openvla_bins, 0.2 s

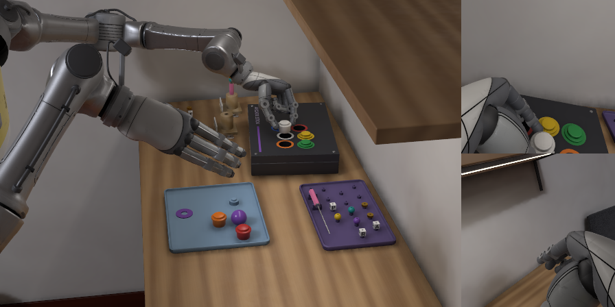R -34 -15 1219, 58 34 74, 68 31 -67, 104, tips 9 -10 133, 25 112 135, 7 113 135, -11 113 131. L 134 -79 1903, 29 95 -13, -89 21 -40, 18, tips 14 -25 134, 16 -70 136, 7 -48 68, -11 -45 62. Base. Camera 1680, -2 -88 -47

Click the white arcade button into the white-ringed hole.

128 128 128 128 128 128 255 128 128 128 128 128 128 128 128 128 128 128 128 128 128 128 128 128 128 7 128 128 128 128 128 128 128 128 128 128 128 128 128 128 128
